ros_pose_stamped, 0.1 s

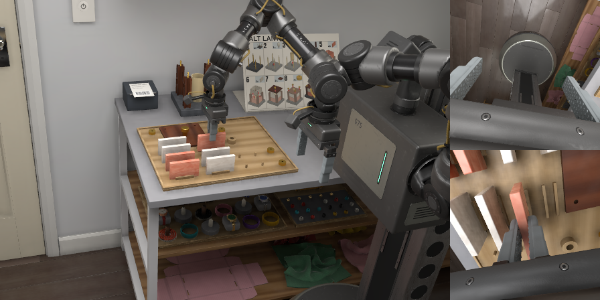R 433 -416 88, 0 0 -100, 2 -100 0, 11. L 371 112 307, 0 0 -100, 0 -100 0, 110. Base. Camera 969 1039 982, -32 -79 -52, -94 33 8
right_pose: {position: {x: 0.4328, y: -0.4159, z: 0.0885}, orientation: {x: 1.000, y: 0.008, z: 0.000, w: 0.000}}
right_gripper: {position: 0.0108}
left_pose: {position: {x: 0.3708, y: 0.1116, z: 0.3069}, orientation: {x: 1.000, y: 0.000, z: -0.001, w: 0.000}}
left_gripper: {position: 0.1100}
base: {forward: 0.0000, left: 0.0000, turn_left: 0.000}

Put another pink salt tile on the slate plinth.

right_pose: {position: {x: 0.4290, y: -0.4290, z: 0.1436}, orientation: {x: 0.999, y: 0.035, z: 0.001, w: 0.000}}
right_gripper: {position: 0.0000}
left_pose: {position: {x: 0.3699, y: 0.1121, z: 0.3072}, orientation: {x: 1.000, y: 0.000, z: 0.000, w: 0.000}}
base: {forward: 0.0002, left: 0.0000, turn_left: 0.000}
